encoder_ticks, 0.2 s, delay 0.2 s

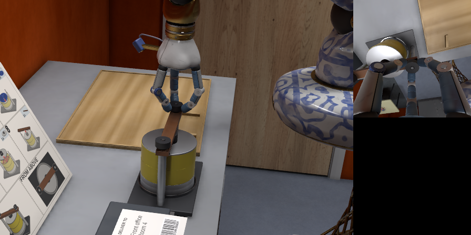R joints -9 40 44 93 -31 60 -163, 445 317 955, 1 1 -100, -70 -71 -1, 25, tips 0 -20 145, 18 10 146, -18 9 146. Torso joints 535. Base. Camera 309 1409 1459, 11 -89 -44, -99 -14 5
1949,2499,2554,3102,1696,2732,191,25,0,-20,145,18,10,146,-18,9,146,535,0,0,2048

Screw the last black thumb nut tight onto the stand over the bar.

1943,2492,2544,3102,1706,2731,232,10,0,-6,140,-1,-1,136,2,0,136,535,0,0,2048
